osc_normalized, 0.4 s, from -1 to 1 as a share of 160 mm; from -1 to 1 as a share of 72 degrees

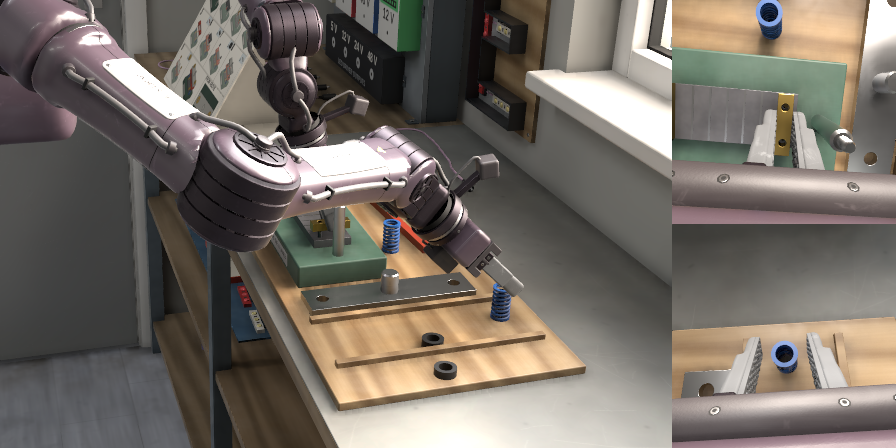R 653 -209 72, 71 2 -70, 3 -100 0, 41. L 480 -5 85, 32 1 -95, 1 -100 -1, 13. Base. Camera 60 -1318 698, 28 87 -41, 95 -30 3

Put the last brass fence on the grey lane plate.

[0.005, 0.002, -0.136, 0.000, 0.000, 0.000, 0.26, -0.001, 0.002, -0.036, 0.000, 0.000, 0.000, 1.00, 0.000, 0.000, 0.000]
